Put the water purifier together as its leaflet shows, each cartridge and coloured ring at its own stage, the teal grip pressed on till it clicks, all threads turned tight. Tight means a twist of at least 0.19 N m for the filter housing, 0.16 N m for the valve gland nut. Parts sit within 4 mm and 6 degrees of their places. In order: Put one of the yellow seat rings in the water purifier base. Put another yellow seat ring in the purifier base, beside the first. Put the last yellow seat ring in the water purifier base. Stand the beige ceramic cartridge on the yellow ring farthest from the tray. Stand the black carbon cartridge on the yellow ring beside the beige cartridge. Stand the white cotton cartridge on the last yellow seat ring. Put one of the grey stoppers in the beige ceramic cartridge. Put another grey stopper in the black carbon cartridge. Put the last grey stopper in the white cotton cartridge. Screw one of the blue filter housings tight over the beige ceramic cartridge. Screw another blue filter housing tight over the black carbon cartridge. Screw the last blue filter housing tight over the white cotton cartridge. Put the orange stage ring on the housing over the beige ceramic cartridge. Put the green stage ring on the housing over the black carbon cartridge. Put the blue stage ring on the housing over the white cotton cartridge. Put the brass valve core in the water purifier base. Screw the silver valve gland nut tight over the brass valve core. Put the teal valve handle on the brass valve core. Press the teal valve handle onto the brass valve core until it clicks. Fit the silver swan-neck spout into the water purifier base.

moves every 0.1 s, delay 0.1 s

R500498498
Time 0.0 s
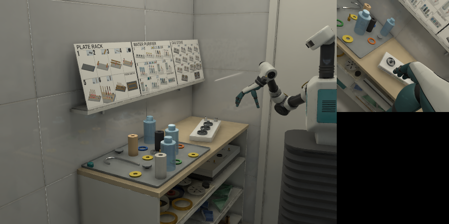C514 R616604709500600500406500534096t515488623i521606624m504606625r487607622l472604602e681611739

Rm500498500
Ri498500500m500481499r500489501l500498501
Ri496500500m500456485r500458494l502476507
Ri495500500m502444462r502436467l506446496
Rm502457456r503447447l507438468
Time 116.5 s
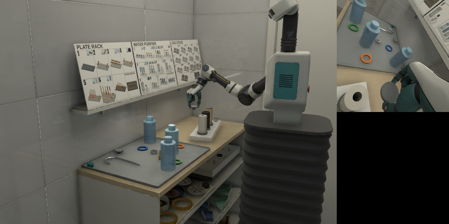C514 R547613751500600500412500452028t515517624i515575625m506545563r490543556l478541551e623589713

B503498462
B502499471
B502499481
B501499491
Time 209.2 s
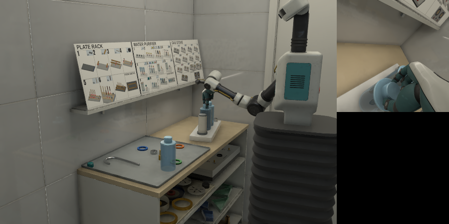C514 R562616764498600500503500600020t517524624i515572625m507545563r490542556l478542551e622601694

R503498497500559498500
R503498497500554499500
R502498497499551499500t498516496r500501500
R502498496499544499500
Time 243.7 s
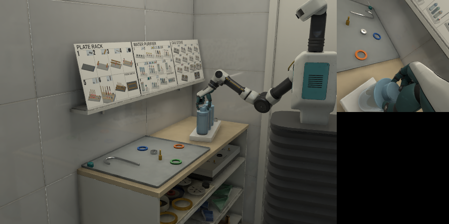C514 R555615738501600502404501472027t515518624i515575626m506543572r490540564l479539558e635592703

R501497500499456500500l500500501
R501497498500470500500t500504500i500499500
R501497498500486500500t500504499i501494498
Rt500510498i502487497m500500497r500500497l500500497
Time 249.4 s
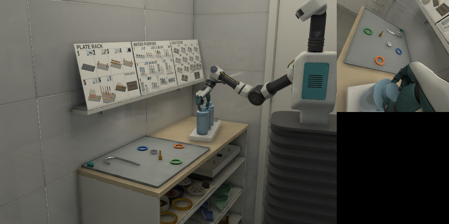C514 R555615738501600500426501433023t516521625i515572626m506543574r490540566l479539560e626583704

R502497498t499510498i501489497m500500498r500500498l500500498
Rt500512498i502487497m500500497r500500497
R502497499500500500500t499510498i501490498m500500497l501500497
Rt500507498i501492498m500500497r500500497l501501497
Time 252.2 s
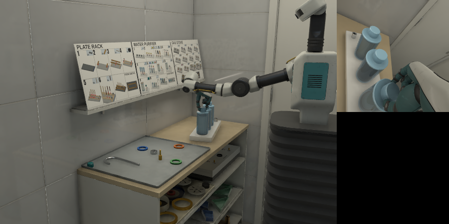C514 R555616739500600501587500550022t516521624i516571625m507545563r490543556l478542551e599569679

R502498495499482499500t501497500i500504500
R502498496500472500500
R501498497500464500500
R501498498500458500500m500499502r500499502l500499501
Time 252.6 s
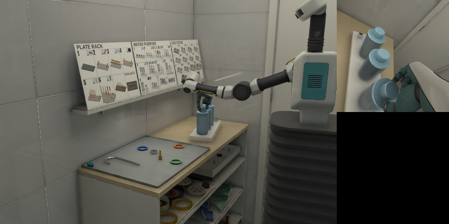C514 R555616738500600501571500571027t517519624i515575626m507545563r490543556l478542551e605584676

R501499498500452499500t499500500m500499505r500498504l501498503
R501498499500446499500m500499505
R501498499500442500500m500500504r500499503
R501498499500440500500m500500502l500500501
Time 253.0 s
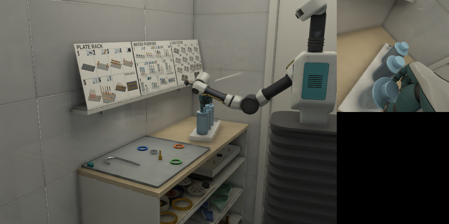C514 R555616738501600500510500600027t516518624i515576626m507544568r490541560l479540554e617600674

R501498498500440500500r500500501l500500501
R501497498500439500500l500500501
R501498498500440500500
R500498499500439500500
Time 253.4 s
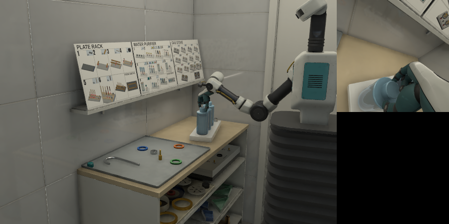C514 R556616738501600501433500575027t516518624i515577626m507544569r490541561l478540555e632605684

R500498498499439500500i500498500
R501497498498440500500
R501498499498441500500i500499500
R501498500498443500500
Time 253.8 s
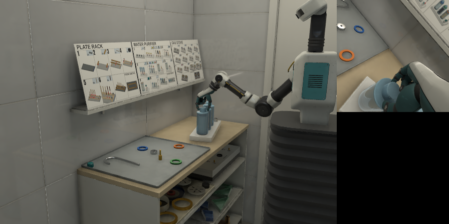C514 R555616738501600501400501501027t516518624i515576626m507544569r490541561l478540555e638598699

R500497500499445501500t499504500m500500505r500499505l501499504
R500497499499452501500
R501497498499461500500t500504500
R501497497499478500500t500501500i500497500
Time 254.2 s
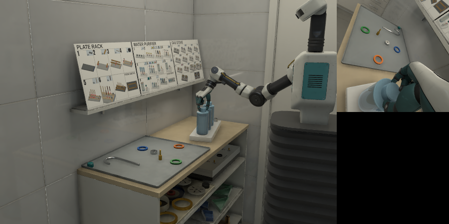C514 R555616739500600501423501436024t515521624i515575626m507544573r490540565l479539559e627584704

R501497498500492500500t500505499i500492499m500500499r500501499l500501499
Rt500512498i501487498m500500497r500500497l500500498
Rt500516496i501485496l501500497
Rt500514497i502487497m500500497r500500497l501500497
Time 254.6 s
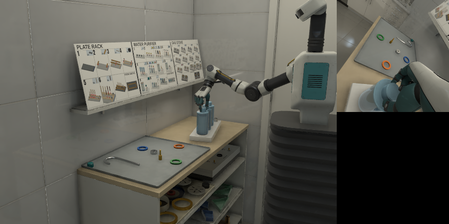C514 R555616738500600500432500426021t516522624i515571625m507544572r490540564l479539558e625582704

R500498498500511500500t500516497i502485497m500500497r500500497
R500497498500526500500i502485497m500500497r500500497l500500498
R501498498501541500500t500517496i501484496m500500497r500500497l500500498
R501498499501551500500t501518496m500500497l500501498
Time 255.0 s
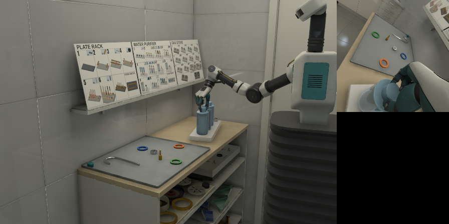C514 R555616738501600500418501443020t515522624i516571625m507544568r490540560l479539555e632590703

R501498499500556501500t502517496m500500497r500501497l500501498
R500498499500559501500t502515496i502484496m500500497l500501498
R501498499500560501500i502484496m500500497
R501498499500560500500
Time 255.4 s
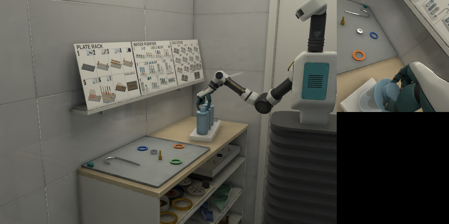C514 R555616738500600500401500517020t516523624i515572625m507544565r490541557l479540552e638602694

R501498499501561500500m500501498r499501499l500501499
R502498499501561499500
R502498499501561499500t501515497i501482496
R503498499500560499500r500502499
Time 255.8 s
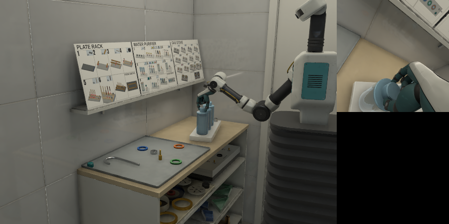C514 R555616738499600500446500584020t516524624i516573625m507545562r490541557l478541551e626605678

R503498498500561499500
R503499498500561498500
R503499498500558498500
R503498497500554499500t498513497i502483496l500501500
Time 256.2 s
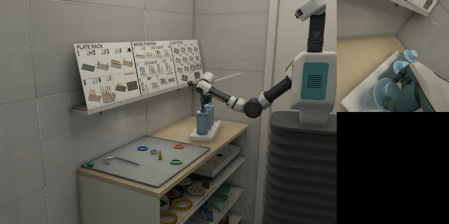C514 R555616739499600500525500597020t518524624i515572626m507545562r490543556l478541551e611593674

R503498497500548499500t498512497i502485496
R503498497499541499500t497511497i502486497
R503498497499534499500
R503498496499526499500t499507499i500492499
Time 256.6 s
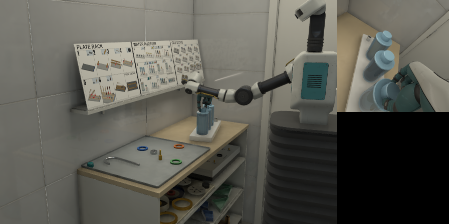C514 R555616739499600501577500564021t517523624i516572625m507545562r490543556l478542551e601576678

R503498496499515499500t501501500i499500500
R503498496499501500500t501499500i499502500
R503498496499486500500t501497500i500504500
R503499496499476499500
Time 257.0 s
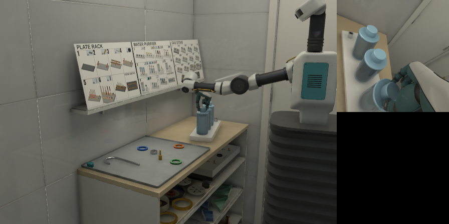C514 R555616739500600502585500552023t518521625i515574626m507545562r490543556l478542551e600574678

R502499497499468499500
R501499498499461499500t499498500i500499500m500499504r500498503l500499501
R501499499500455500500t498499500i499499500m500498507r500497504l501497503
R501499499500449500500t498499500m500498507r500498507l500499503
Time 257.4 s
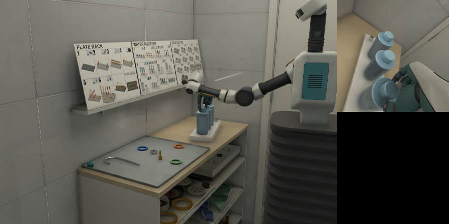C514 R555616738500600500552500585026t518519624i516576626m507544564r490542557l478542551e609591674

R501498499500443500500m500500505l500499502
R501498498500440500500l500500502
R501498498500439500500
R501498498500440500500
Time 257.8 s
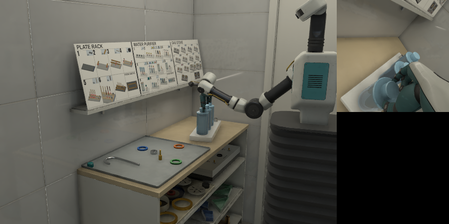C514 R555616738500600500477500597027t516519624i515576626m507544571r490541563l478540555e624604676

R501498499500440500500i501499499l501500502
R501498498500439500500
R501498498500439500500i501498499
R500498498499440500500
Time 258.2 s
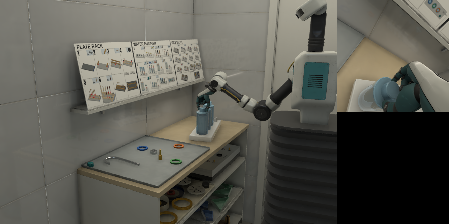C514 R555616738501600501412500548027t516519624i515576625m507544571r490541563l479540557e637604691

R500498499499440500500i500498500
R501497500498441500500
R501497500498444500500t499504500i500498501m500500504r500499503l500499503
R501497499498449500500t499505500i500496500
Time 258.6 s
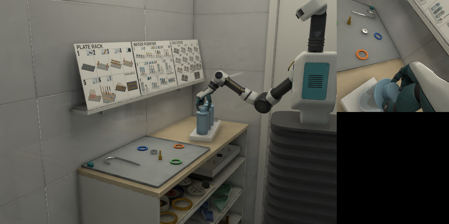C514 R555617738501600501405501470026t516519624i515575625m507544571r490541563l479540557e635592703

R501497499499457500500
R501497498500471500500
R501497498500487500500t500508498i501491498m500500498r500501498l501500498
Rt500515496i502485497m500500497r500500497
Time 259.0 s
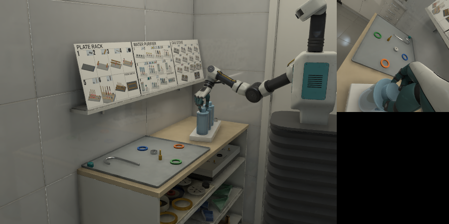C514 R555616738500600501432501427022t516521625i515573625m507544575r490540566l478539560e625582704

Rt499513497i501489498l501501497
R501497498t499507499i500495500m500500497r500500497l501500497
Rt499506499i500495499m500500497r500500497
Rm500500497r500500497l500500498
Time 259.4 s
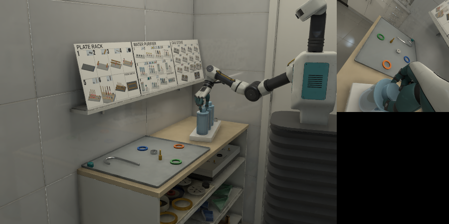C514 R555616738500600500432501427021t516522624i515572625m507544571r490540563l479539556e625582704

Ri501494499m500500497r500500497l500500498
R500497498500501500500t499508499i501493499m500500497l500500498
R500497499500512500500t500512497i502489498m500500497r500501497l500501498
R500498498500527500500t500513497m500500497
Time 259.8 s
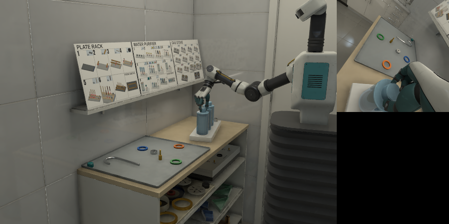C514 R555616738501600500428501430021t515522624i516571625m507544566r490540559l479539553e626583704

R501498498501542501500t500515497i501488498m500500497l500501498
R501498498501551501500r500501498
R501498498500557501500t501514497m500501498l500501499
R500498499500559500500t502514497i501485497l500501499
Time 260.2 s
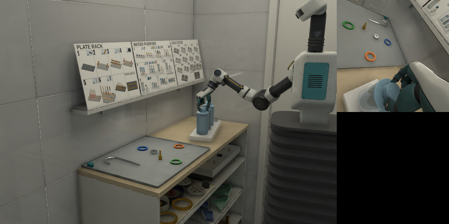C514 R555616738500600501401500488020t514523624i516572626m507544563r490541557l478541551e639597700

R500498499500561500500t502511498i501487497r499501499
R501498499501560500500i501486497r499502499
R502498499501561500500t502512498
R502499499500561499500t501513497i501485496
